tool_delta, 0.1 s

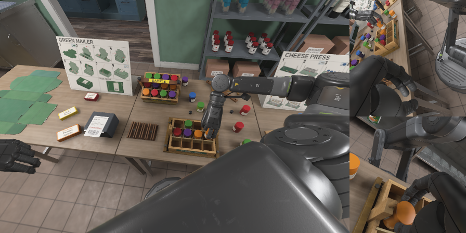R 169 544 283, 0 100 -3, -28 -3 -96, 34, tips 16 22 124, 24 70 125, 6 71 125, -10 43 56, -22 42 51. L -440 412 89, 0 100 0, -99 0 -13, 10, tips 15 -34 125, 24 -60 125, 6 -59 125, -10 -40 66, -21 -39 59. Base. Head -27 56. Camera 1460, 0 83 56, 100 0 0

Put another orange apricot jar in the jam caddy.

R500499528500500500486t501517496i499491498m500492498r500500500l500500500 L500500500500500500499t500499500m500500500l500500500 B500500500
